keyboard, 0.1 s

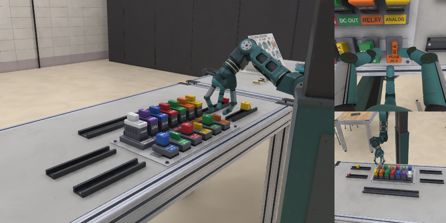R 203 362 1156, -11 99 10, 94 7 32, 39, tips 0 -29 152, 24 14 152, -24 14 152. Base. Camera 1245, 1 31 95, 100 -2 0

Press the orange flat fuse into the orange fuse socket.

> a15 r15 s5 z31 thumb 0 -6 0 index 5 3 0 middle -5 3 0
